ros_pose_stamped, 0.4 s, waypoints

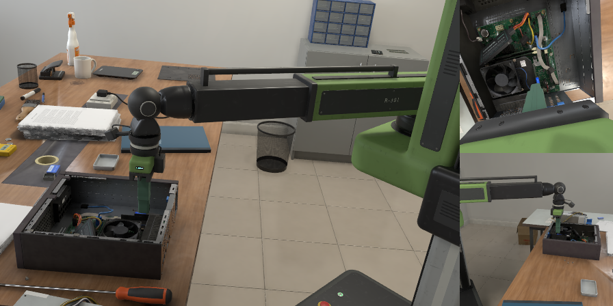R 353 713 91, 0 0 -100, 71 -71 0, 0. Camera -467 1275 689, 64 -65 -41, -69 -72 8
pose: {position: {x: 0.3533, y: 0.7126, z: 0.0915}, orientation: {x: -0.924, y: -0.382, z: 0.000, w: 0.002}}
gripper: {position: 0.0000}

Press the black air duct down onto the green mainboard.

pose: {position: {x: 0.3023, y: 0.7333, z: 0.0914}, orientation: {x: -0.924, y: -0.382, z: -0.003, w: -0.001}}
